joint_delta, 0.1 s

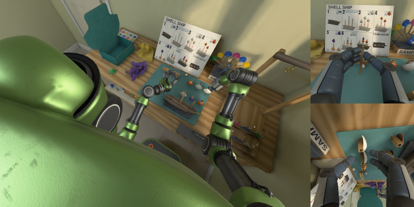R joints -12 26 99 7 -80 -161, 650 -44 886, 2 32 -95, -100 -1 -3, 35, tips 0 -27 145, 12 25 146, -12 25 147. L joints 9 -16 122 65 -49 29, 577 215 907, 99 10 -11, 9 -99 -6, 1, tips 0 9 145, 12 -9 147, -12 -9 146. Torso joints 508. Base. Camera 85 34 1493, 37 24 -90, 55 -84 0

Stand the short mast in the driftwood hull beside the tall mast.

R500500500500500500501t500500500i500501500m500501500 L437411593425534558499t500482491i500515493m500515493 B500500500
